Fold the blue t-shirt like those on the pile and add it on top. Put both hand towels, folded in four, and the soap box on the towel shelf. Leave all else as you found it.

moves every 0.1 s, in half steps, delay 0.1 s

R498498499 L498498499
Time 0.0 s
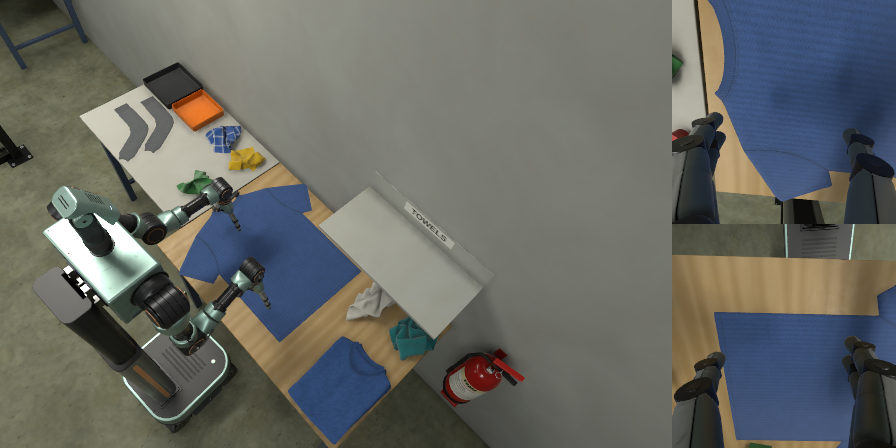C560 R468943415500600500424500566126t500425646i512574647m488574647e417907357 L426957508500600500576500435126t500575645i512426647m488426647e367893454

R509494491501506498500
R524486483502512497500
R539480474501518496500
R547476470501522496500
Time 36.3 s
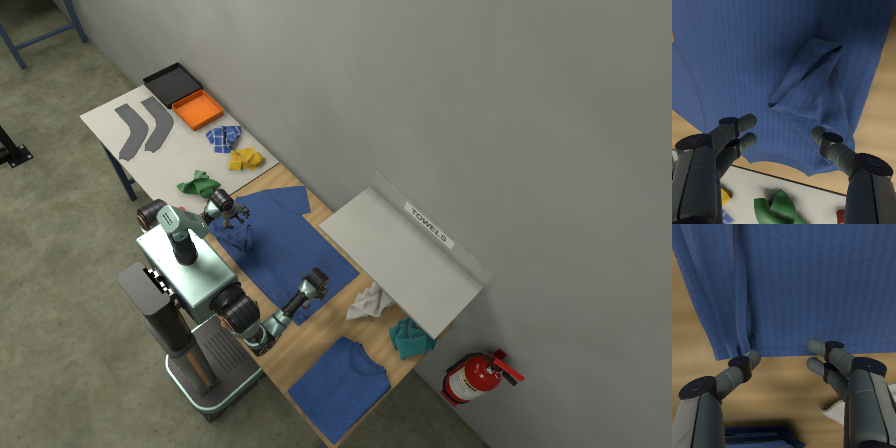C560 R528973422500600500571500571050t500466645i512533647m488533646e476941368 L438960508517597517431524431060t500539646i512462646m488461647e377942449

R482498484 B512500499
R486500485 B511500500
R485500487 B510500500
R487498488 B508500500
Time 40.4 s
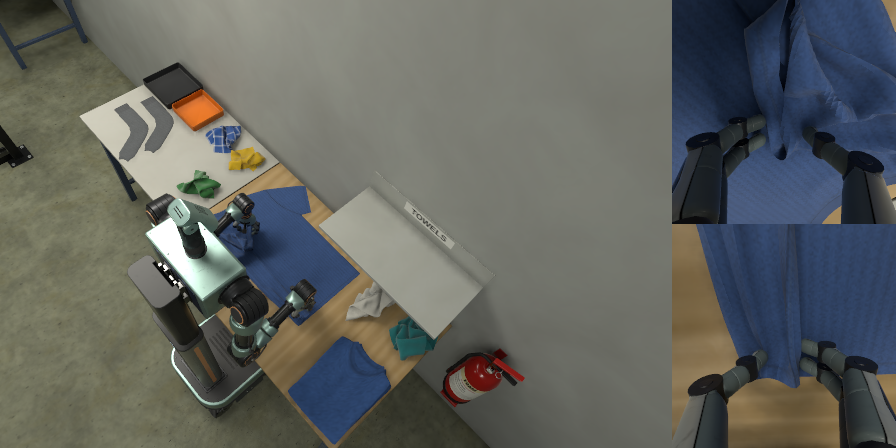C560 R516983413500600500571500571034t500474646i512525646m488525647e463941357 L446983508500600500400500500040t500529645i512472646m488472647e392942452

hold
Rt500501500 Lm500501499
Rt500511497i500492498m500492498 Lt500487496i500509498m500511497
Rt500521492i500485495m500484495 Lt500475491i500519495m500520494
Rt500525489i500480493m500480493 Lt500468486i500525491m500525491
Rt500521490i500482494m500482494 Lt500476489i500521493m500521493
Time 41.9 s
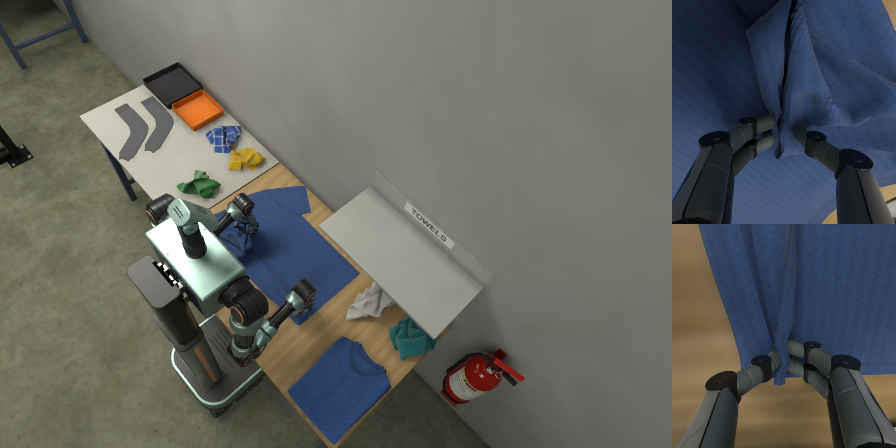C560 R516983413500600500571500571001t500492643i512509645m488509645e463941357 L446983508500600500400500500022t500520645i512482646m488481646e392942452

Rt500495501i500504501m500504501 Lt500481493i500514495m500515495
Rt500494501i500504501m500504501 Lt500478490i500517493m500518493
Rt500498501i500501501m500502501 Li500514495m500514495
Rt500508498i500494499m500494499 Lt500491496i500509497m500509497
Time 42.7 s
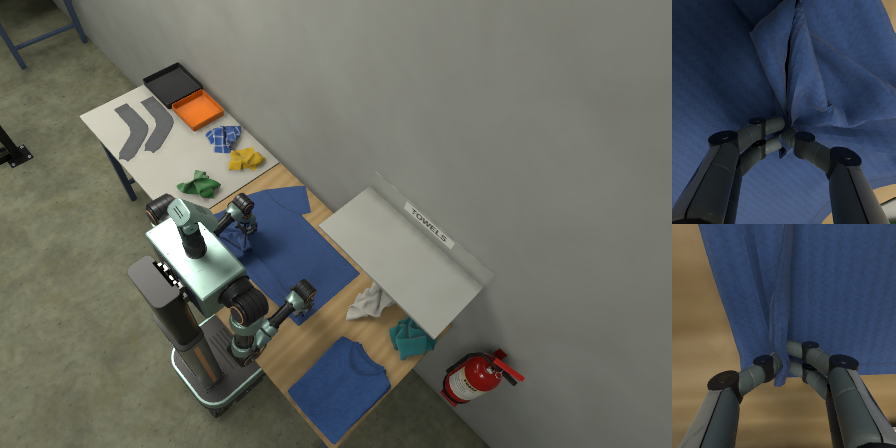C560 R516983413500600500571500571000t500495642i512507644m488507644e463941357 L446983508500600500400500500000t500506642i512492644m488492644e392942452

R498502499t500524484m500479489 L498502499t500477485i500520489m500521489
Ri500480489 Lt500476484i500521489m500521489
hold
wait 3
R503496502 L504494505500496500500
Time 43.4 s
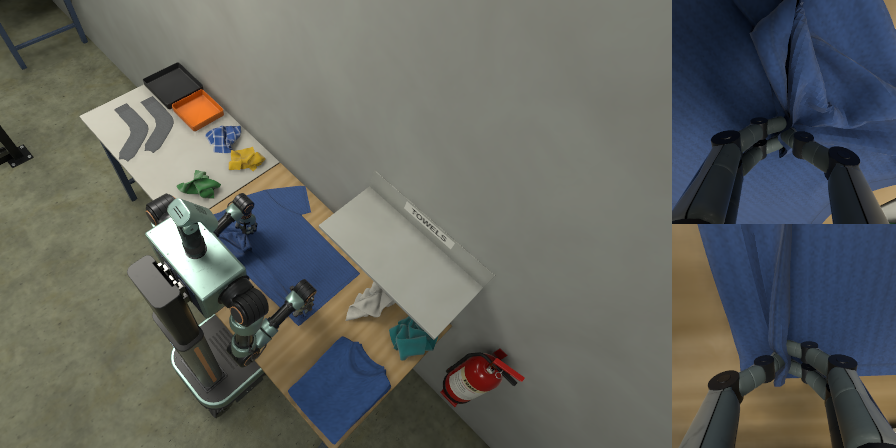C560 R516984413500600500571500571000t500495642i512506644m488507644e462941357 L446983508500600500400500500000t500505642i512494644m488493644e392942452

R505492506 L509488509500494500500
R507488507 L512486514500492500500
R509488509498500499500 L514486515499492502500
R513490509 L519488518499490502500
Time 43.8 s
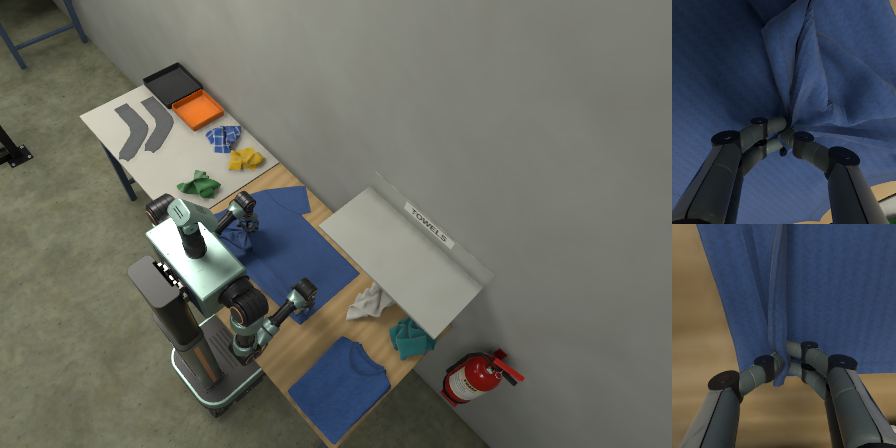C560 R518982415500600500571500571000t500495642i512506644m488507644e464941358 L448981511500600500400500495000t500505642i512494644m488493644e394942455

R515494511 L520492520499488502500
R515496511498500503500 L522494521496486505500
R515498513496500505500 L522496524495484506500
R515500513495500504500 L522500524495484506500
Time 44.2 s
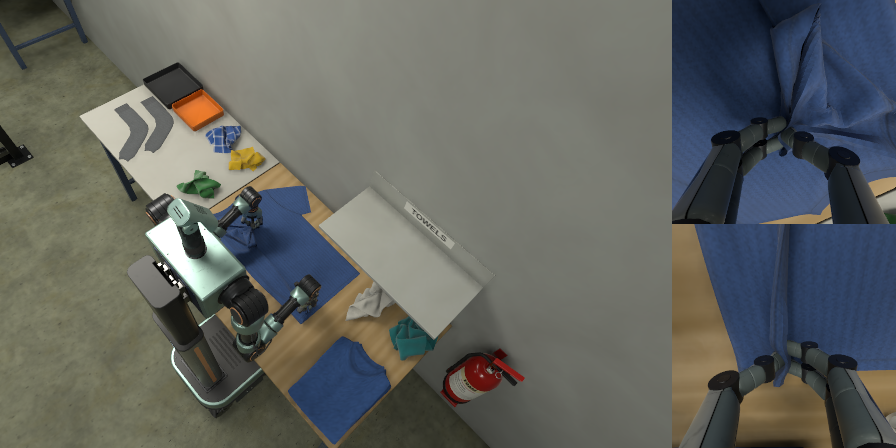C560 R521981417499600498571502571000t500495642i512506644m488507644e467942362 L453980515497600498401497486000t500505642i512494644m488493644e399941461

R512500511495500504500 L520502520494488505500
R511500508496500505500 L517500514494490505500
R508500506498500503500 L512498511496490505500
L507498507
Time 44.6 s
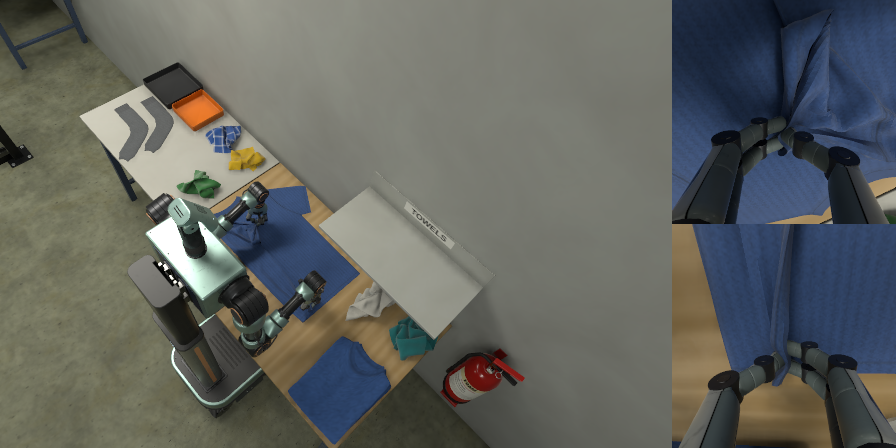C560 R524982420496600495570506571000t500495642i512506644m488507644e472942367 L457980519493599493403491477000t500505642i512494644m488494644e405939468

R500498500
hold
hold
hold
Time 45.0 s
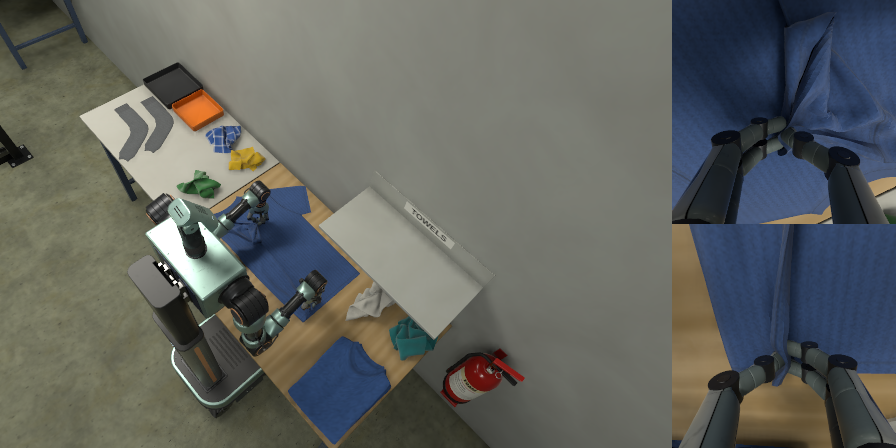C560 R524982420495600495570507571000t500495642i512506644m488507644e473942368 L458980520492599493403491476000t500505642i512494644m488494644e407939469

hold
L498498499
R495498496 L495500496
R491500491 L491500491
R487500488 L488500489
R485500487501500498500 L486500485
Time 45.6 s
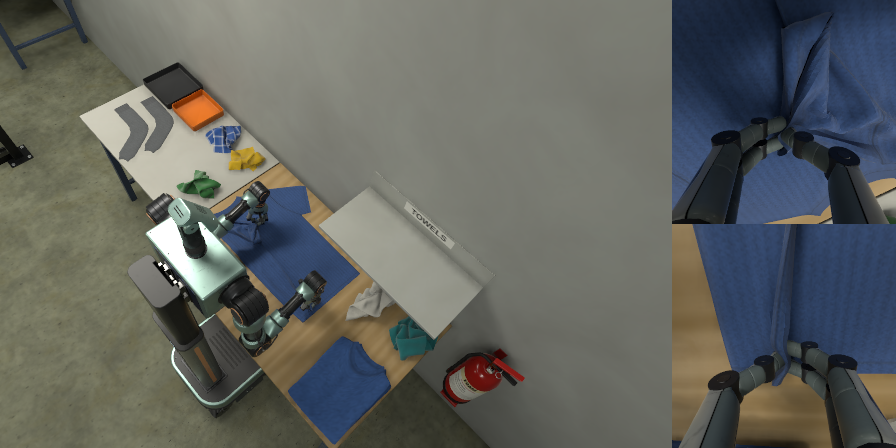C560 R523982419496600495570507571000t500495642i512506644m488507644e471942366 L456981519492599493403491476000t500505642i512494644m488494644e406939468

R485500487 L486500485
R486500485 L485500487
R488500486 L488502489
R490500490 L491500491
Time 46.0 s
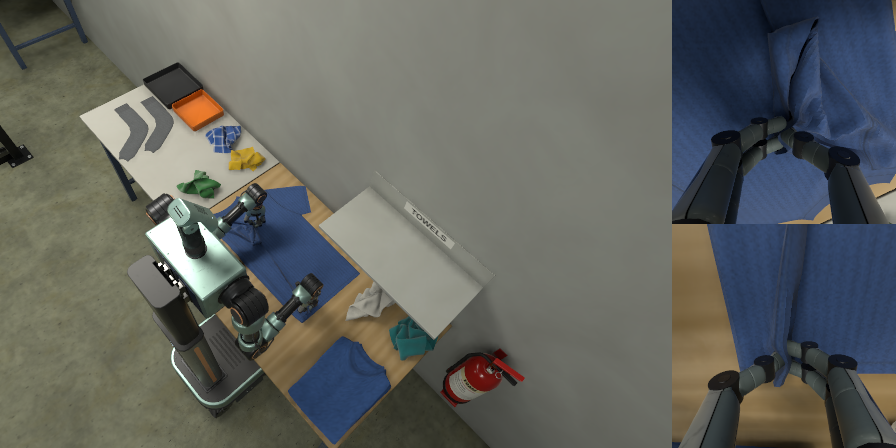C560 R520982416496600495571506571000t500495642i512506644m488507644e469942364 L454981516492599493403491476000t500505642i512494644m488494644e404940466

L495500494
R497498498
hold
hold
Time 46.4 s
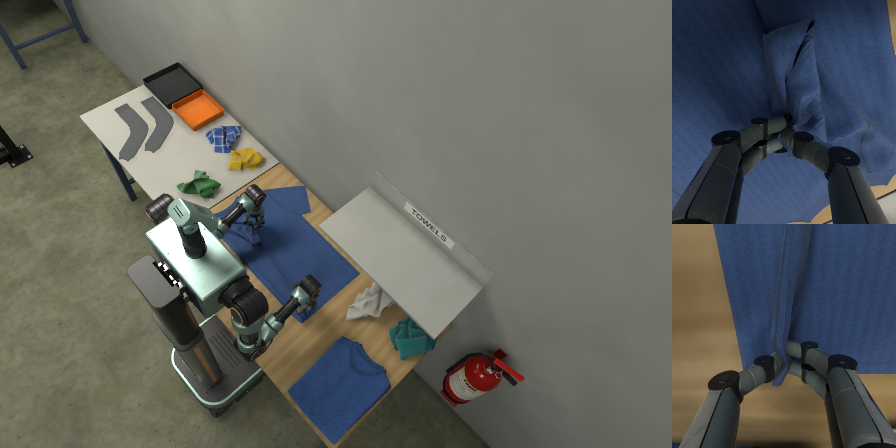C560 R520982416496600496571506571000t500495642i512506644m488507644e468942362 L453981515492599493403491476000t500505642i512494644m488494644e403940465

R498498499503500500500
hold
R498500499500500500500
hold
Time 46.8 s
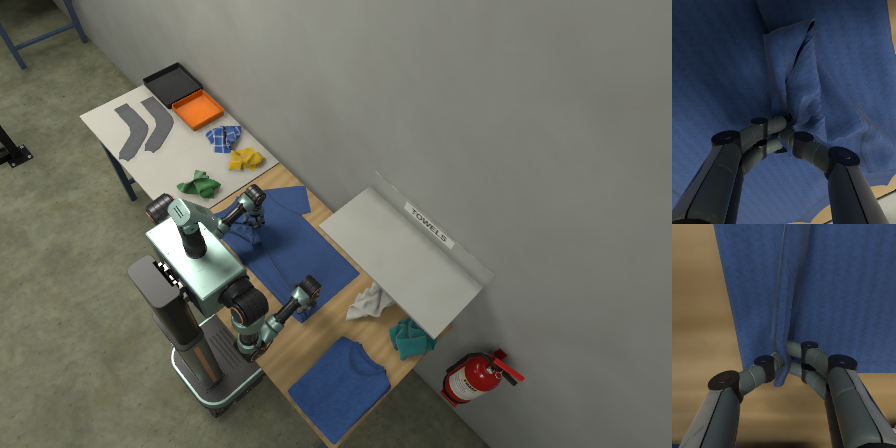C560 R520982415496600497571505571000t500495642i512506644m488507644e468942361 L453981515492599493403491476000t500505642i512494644m488494644e403940465

hold
hold
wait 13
R505498504 L505496506501500498500
R510498510 L514496515502500497500
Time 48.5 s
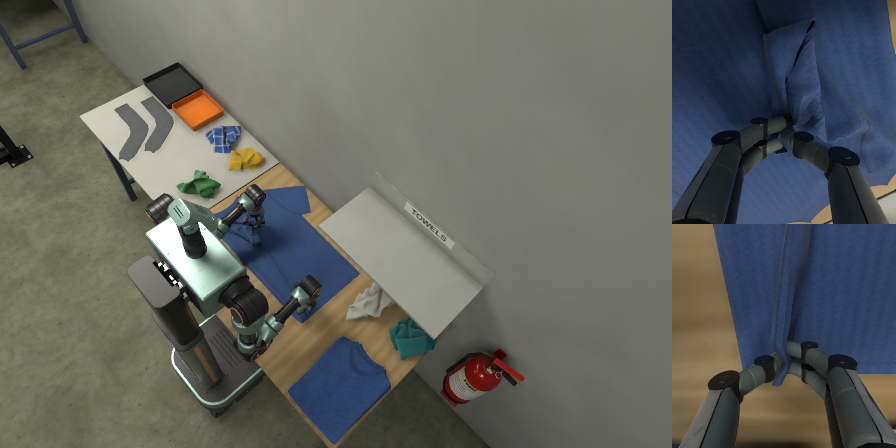C560 R520982416496600496571506571000t500495642i512506644m488507644e468942362 L453981516492599493403491476000t500505642i512494644m488494644e403940465

R513498512503500500500 L519496518504500495500
R512498511 L517496517504500495500
L509496509
L502498501
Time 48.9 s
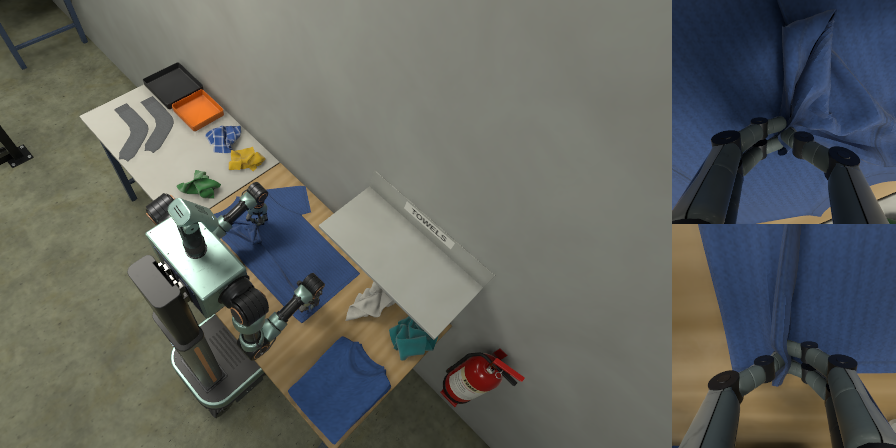C560 R522982418496600497571505571000t500495642i512506644m488507644e471942364 L457981519495600495403494476000t500505642i512494644m488494644e405939467

R498500499
hold
hold
hold
R498498499
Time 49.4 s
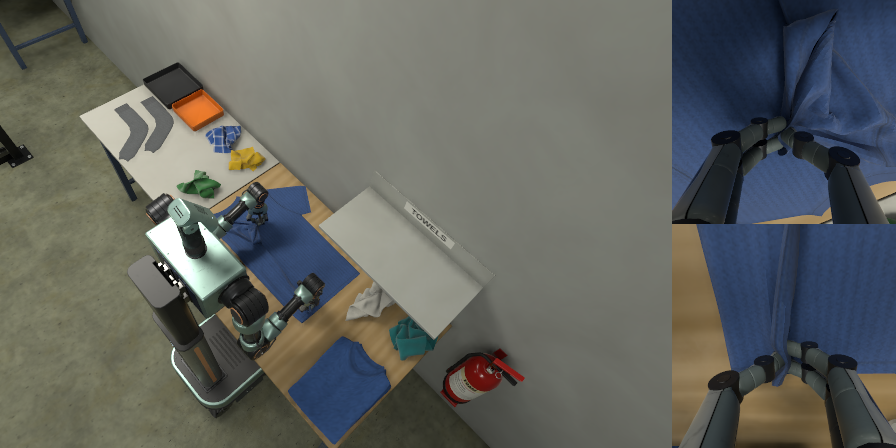C560 R522982418496600497571505571000t500495642i512506644m488507644e471942364 L457981519495600495403494476000t500505642i512494644m488494644e405939467

Rt500523485i500481490m500480490 Lt500477485i500519490
R500498500t500513492i500490495m500489495 L500498500t500487492i500510494m500511494
R502500501t500495500i500506500m500505500 L503498500t500506500i500494500m500495500
R502500504t500483503i500516502m500515502 L504498501t500518503i500484502m500485502
R502498504t500480503i500517502m500517502 L506498502t500520504i500482503m500483503
R504498505498500499500t500484503i500513502 L506498502500502500500m500486502
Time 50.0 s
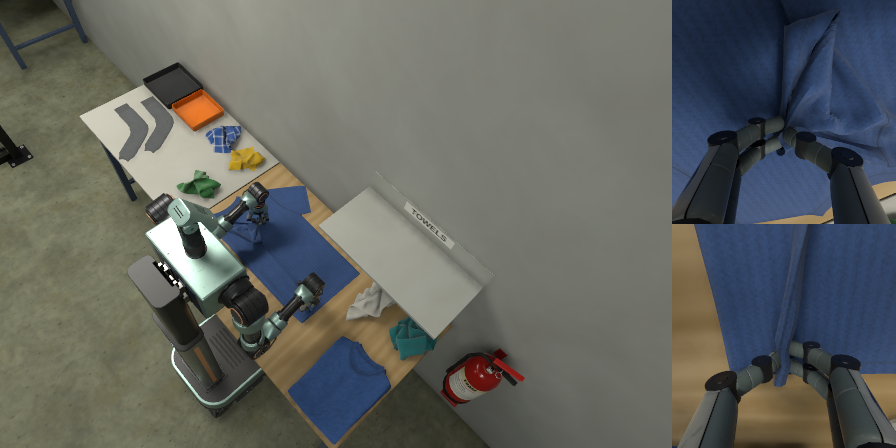C560 R523982419496600497571505571004t500490642i512511644m488511645e471942365 L458981520495600495403494476003t500510642i512490644m488489644e405939468

R504498505t500494501i500506501m500506501 L507498500t500506501i500494501m500494501
R504498505i500501501 L507498500
R505498504 L507498500
R503500502 L504498501
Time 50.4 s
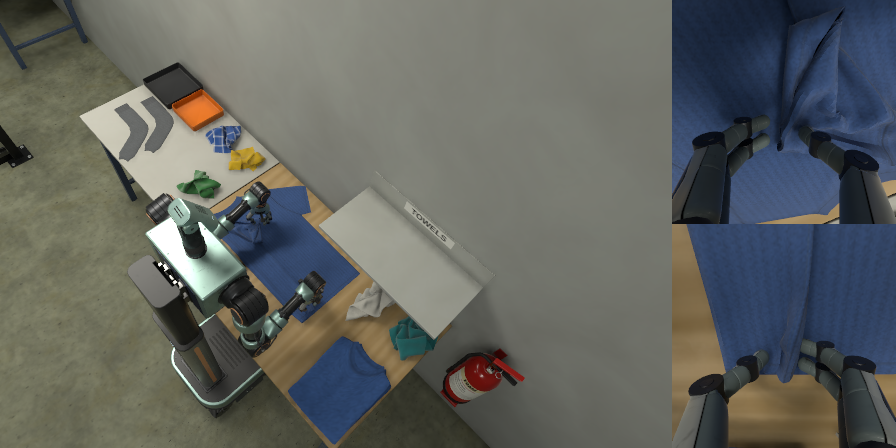C560 R524982420497600496571505571031t500475645i512523647m488523647e472942367 L460981520495600495403494477031t500525645i512477647m488477647e407939468

R502498501 L504498501
R500498500
hold
hold
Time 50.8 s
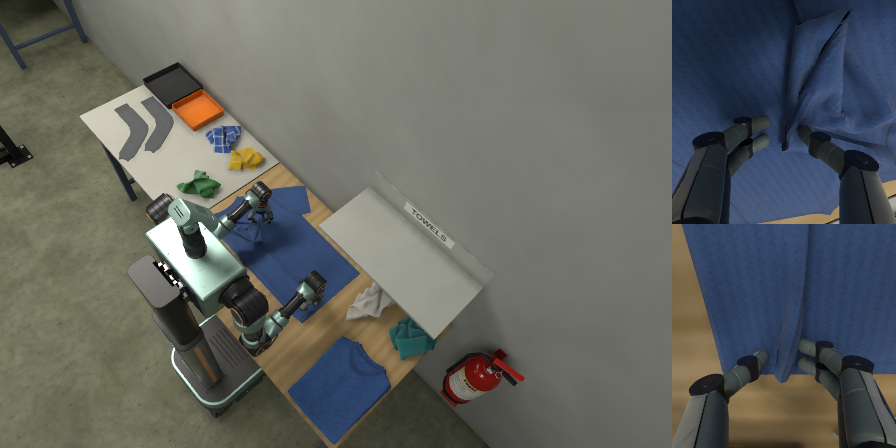C560 R525982421497600496571505571031t500475645i512523647m488524647e472942367 L461981521495600495403494477031t500524645i512477647m488477647e408938469

R500496500t500499500i500501500 L500496500503502500500t500501500i500499500m500499500
R505490504t500495500i500505500m500504500 L505486506504508498500t500505500i500495500m500495500
R510482507502500497500 L512472514504514495500
R515480511m500504500 L515466521505516494500
R515480513504500498500t500497500i500504500m500504500 L515468521507518493500t500503500i500496500m500496500
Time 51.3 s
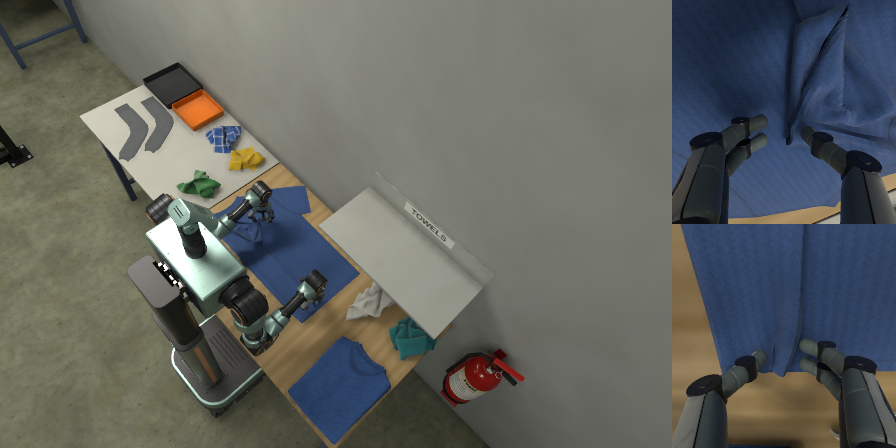C560 R526981422497600497571504571037t500472645i512526647m488526647e473942368 L462978522497600497402496482037t500528645i512473647m488473647e409938469

R515484513504500498500t500497500 L515476521506520495500t500508500i500492500m500492500
R517486514504500495500t500498500m500503500 L515482521506524495500
R520490517 L512484521505526496500
R522490521m500501500 L512484521507528497500
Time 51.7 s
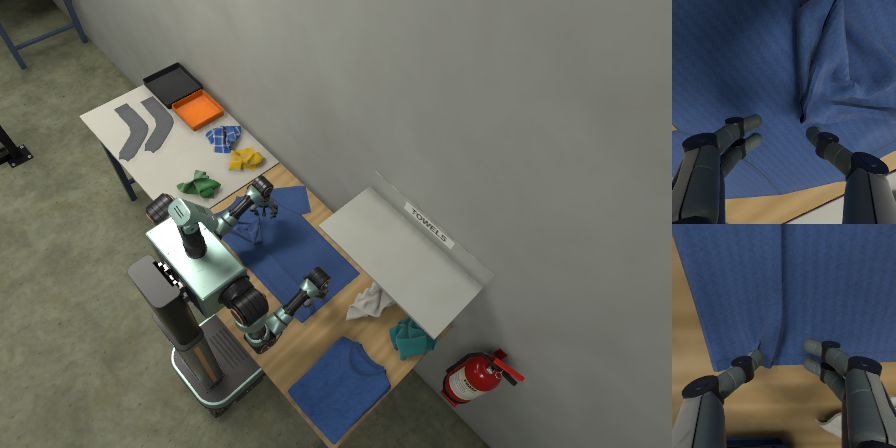C560 R530978425500600499571501571044t500469645i512530647m488530647e477942370 L466973527501600502400501497050t500535645i512467647m488467647e411937472

R527490524501500498500 L514484525507530497500
R528492525 L513486527508530496500
R530492527 L510486527508532496500
R533492529503500500500 L510488527508536496500
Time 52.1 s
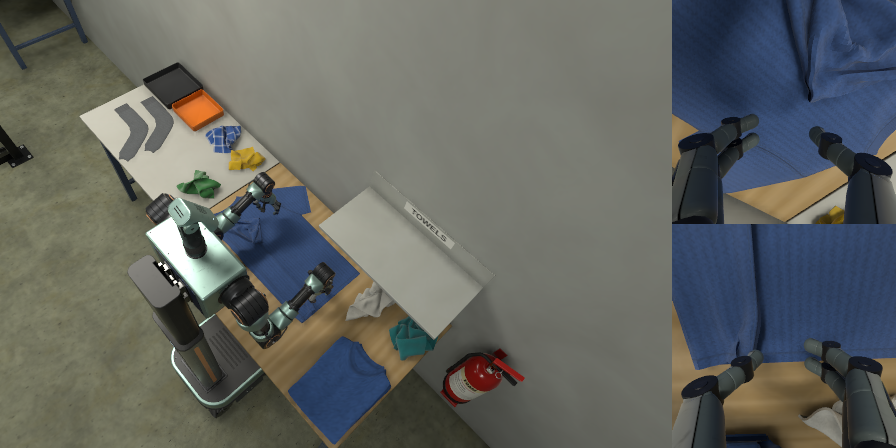C560 R535976430501600500571500571044t500469645i512530647m488531647e481941375 L469970532504600506402502518055t500537645i512465647m488465647e413935475

R534492532 L512488528508536496500
R535494533502500497500 L512490531509536494500
R537496534 L514492532511538495500
R537496534 L514496532510538497500
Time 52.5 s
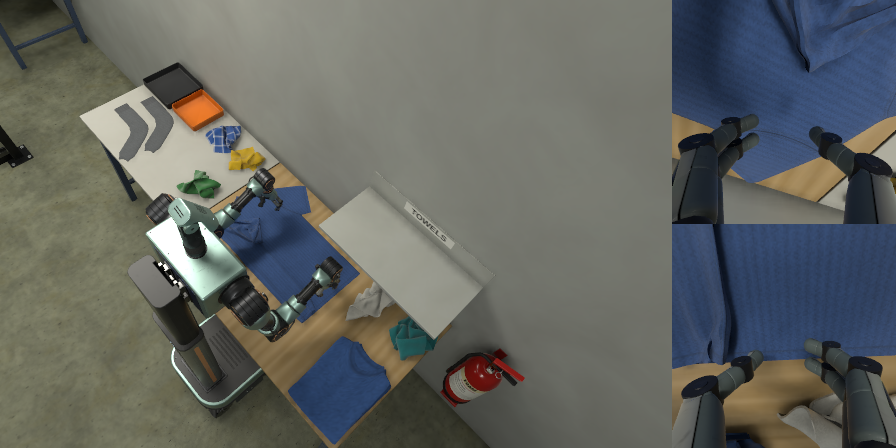C560 R543975437501600501571498571044t500469645i512530647m488531647e488940382 L472968539509599511410503543055t500537645i512465647m488465647e412934479

R538496532 L517496532508538499500
R538498532 L519496531509538501500
R535500530 L519498531509538501500
R532500531500500500500 L518498530509536501500
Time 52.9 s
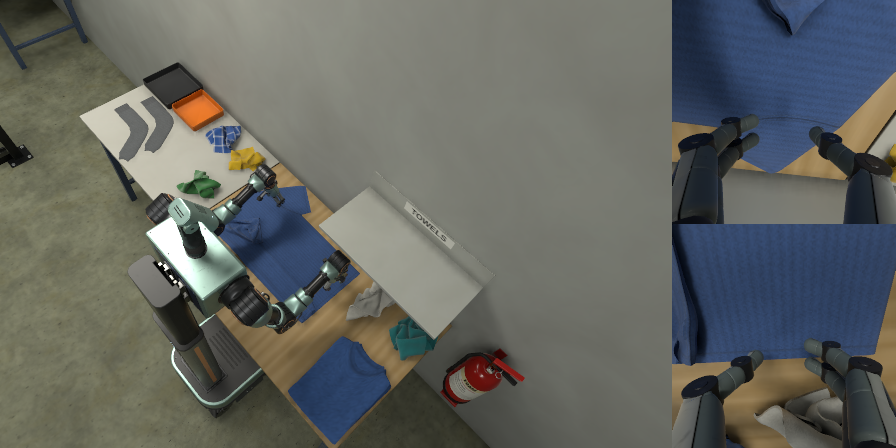C560 R551975444502600501571498571044t500469645i512530647m488531647e495936389 L475968546513598514425500567055t500537645i512465647m488465647e414932484

R531498529 L516500529509534501500
R530498527499500502500 L517500527509532501500
R527500524 L516500526509530501500
R527500524 L515500523509528501500
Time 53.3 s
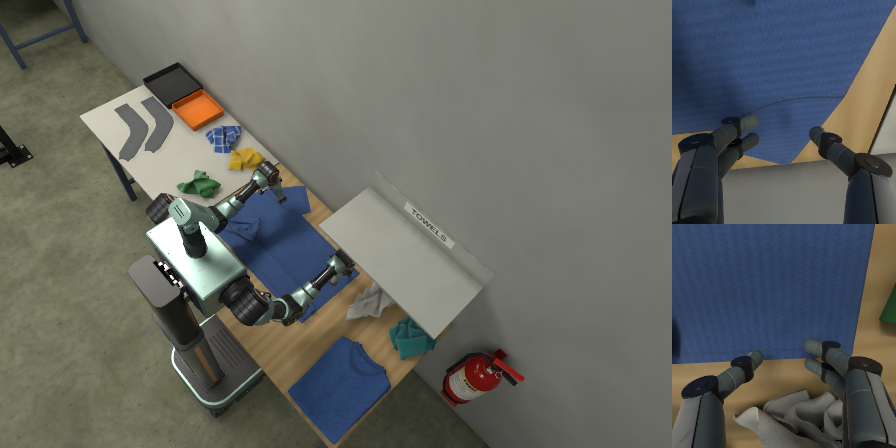C560 R557975451501600501571499571044t500469645i512530647m488531647e501932396 L479968553515598516445495583055t500537645i512465647m488465647e416929488

R524500522 L515502521506526502500
R522500521500500500500 L513502519506524502500
R519502518 L513502519506522502500
R517502517 L512502518506520502500
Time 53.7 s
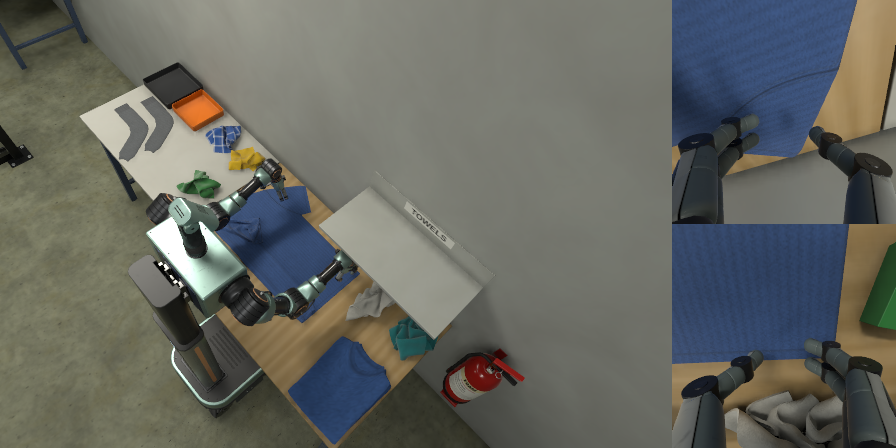C560 R563976456500600500571500571044t500469645i512530647m488531647e506928401 L483969558517597518462490592055t500537645i512465647m488465647e418927491

R518500516500500500500 L510504517504520501500
R517500514 L509502514504518501500
R509500509 L506500509503510500500
hold
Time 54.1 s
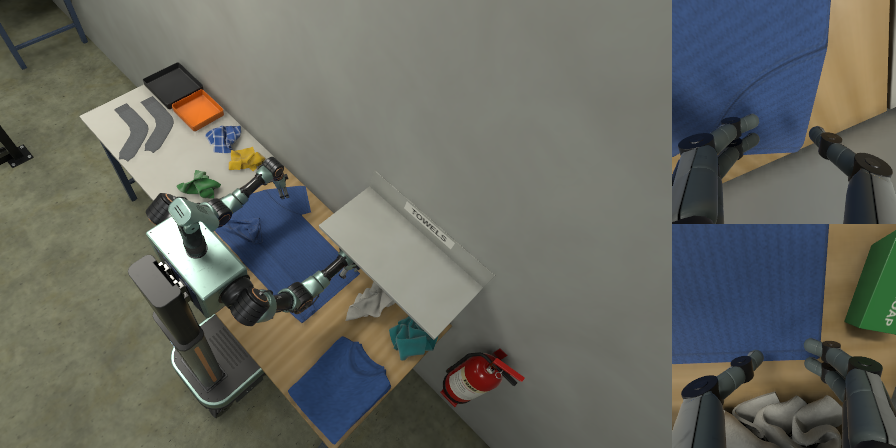C560 R567976460500600500571501571044t500469645i512530647m488531647e509924405 L485970562518597518476486596055t500537645i512465647m488465647e420924494

hold
hold
hold
hold
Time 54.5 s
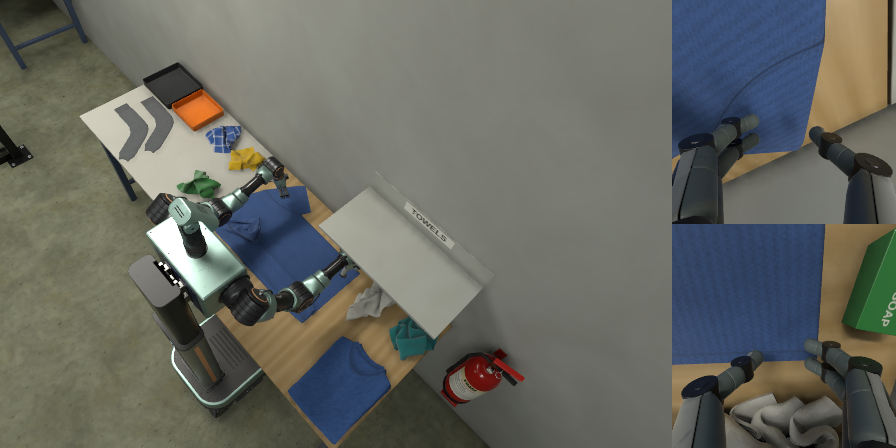C560 R567977460500600500571500571044t500469645i512530647m488531647e510923405 L486970562519596519478486596055t500537645i512465647m488465647e420924494

B501500500
R495498494 L498498499 B503500500
R491498489 B506500500
R487498483500502500500 B509500501
R486498482 B511500501
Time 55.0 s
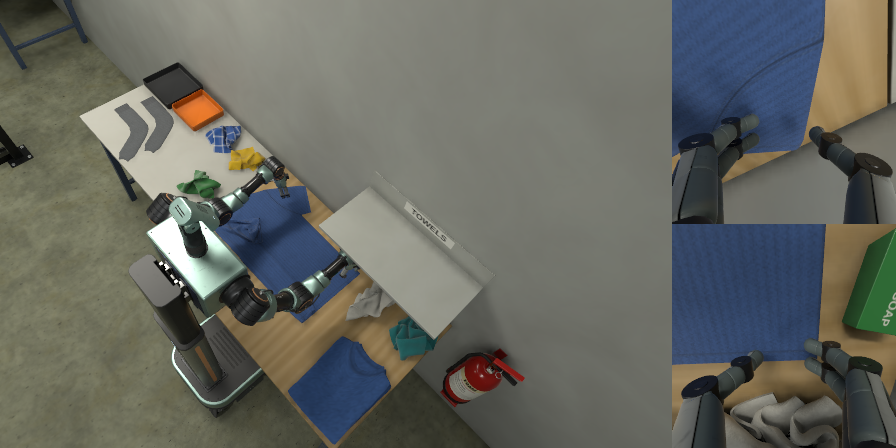C560 R567977460500600500571500571044t500469645i512530647m488531647e510924405 L486970563519596519477486596055t500537645i512465647m488465647e421924495

R482500480 B513501501
R480498476 B514501501
R477498474 B515501502
R479498475 B514500502
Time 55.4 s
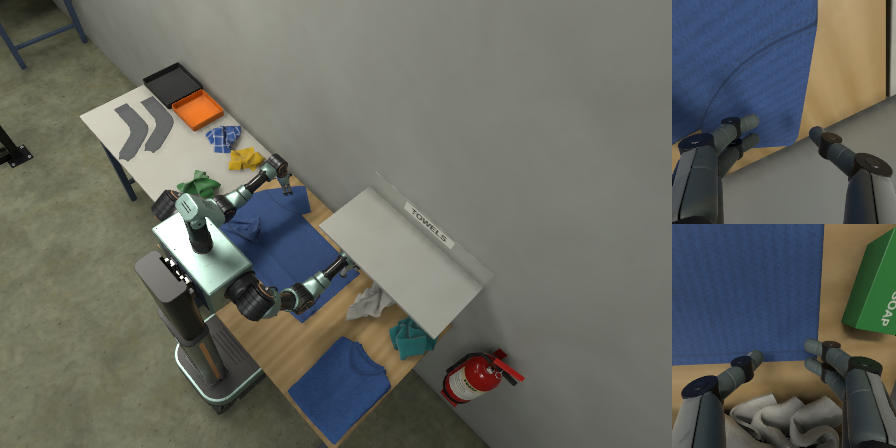C560 R567977460500600500571500570044t500469645i512530647m488531647e510928405 L490970568518596519477486596055t500537645i512465647m488465647e424924499

R480498476 B514500501
R484498478 B512500500
R486498482 B511500501
R487498488 B508500501
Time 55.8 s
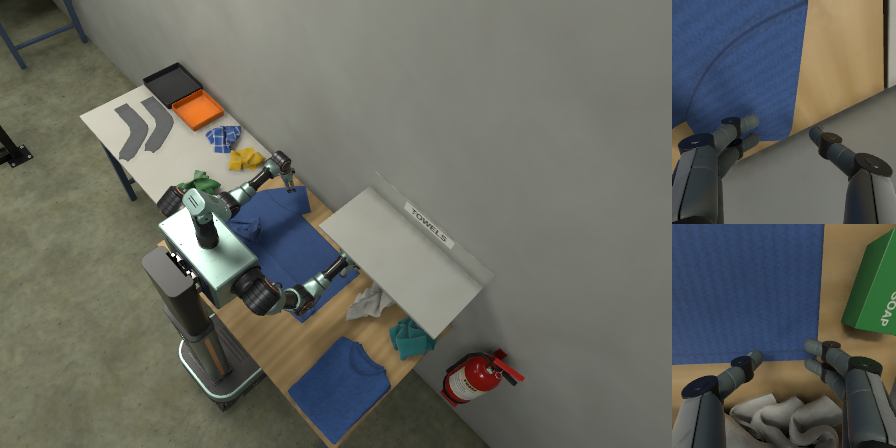C560 R567977460500600500571500571044t500469645i512530647m488531647e511932405 L493970572518597519477486596055t500537645i512465647m488465647e428924503

R490498490 B505500500
hold
hold
hold
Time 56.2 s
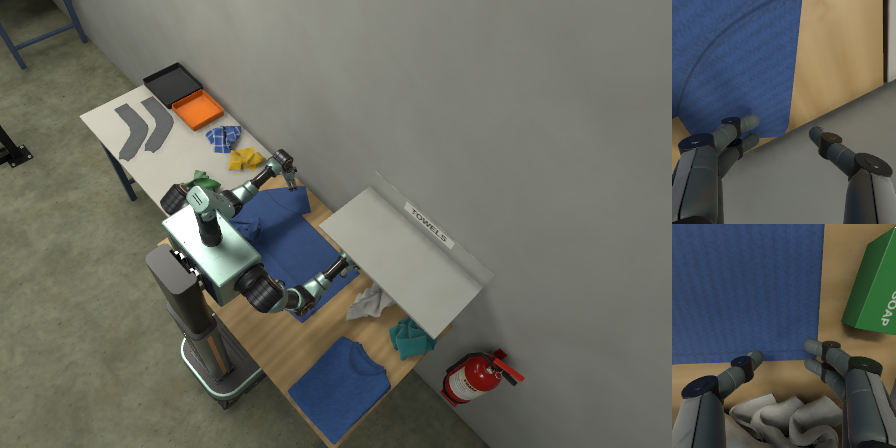C560 R567977460500600500571500571044t500469645i512530647m488531647e511933405 L495970574518597519477486596055t500537645i512465647m488465647e429924505

hold
hold
R505500504 L506506499494502501500t500496500i500504500m500504500
R510502507499500502500 L511512495487502501500t500495500i500505500m500505500
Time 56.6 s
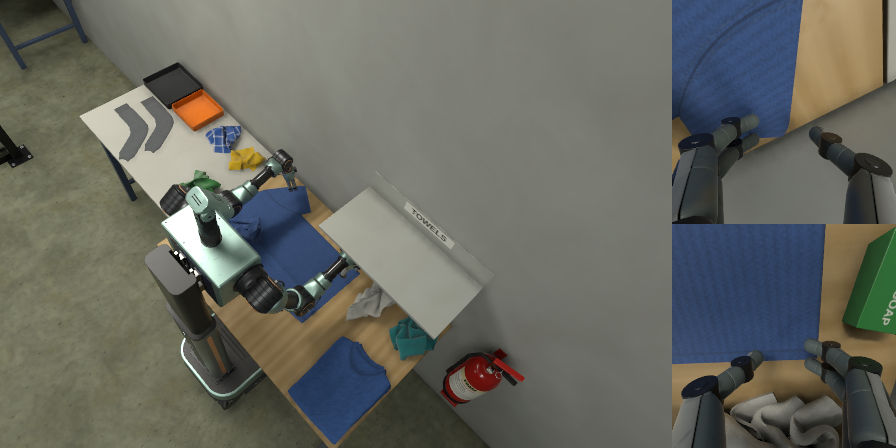C560 R567977460500600500571500571044t500469645i512530647m488531647e511933405 L495970574518596519477486596055t500537645i512465647m488465647e429924505

R515504511 L514516495482502502500t500499500i500501500m500501500
R515506511498500503500 L516520494477504501500t500491499i500507499m500507499
R511508508 L515526496474504501500t500498500i500502500m500502500
R506512505499500502500 L510528497476504502500t500491499i500508499m500508499
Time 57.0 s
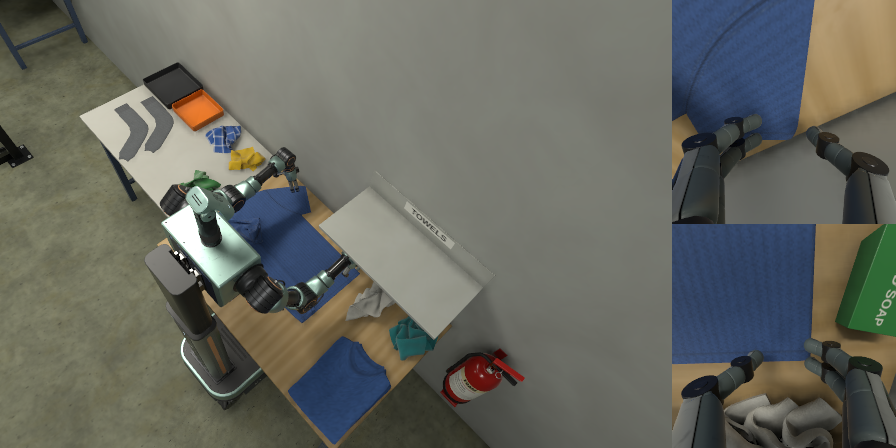C560 R570978462498600499571502571044t500469645i512530647m488531647e514930408 L498974573518598506479497598047t500533645i512468647m488468647e433918510

R503514502 L504528498484502501500t500502500i500499500m500499500
R500514500 L501526496
R497514498 L498522496t500504501
R497514498 L498516496
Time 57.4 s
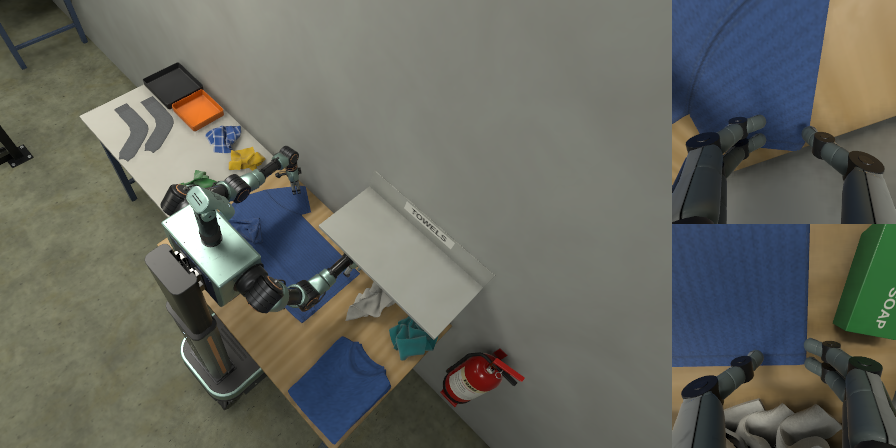C560 R572981463497600498571503571044t500469645i512530647m488531647e515929409 L499981572517598494480509598040t500529645i512472646m488472646e438909516

L498508499
hold
R498498499
hold
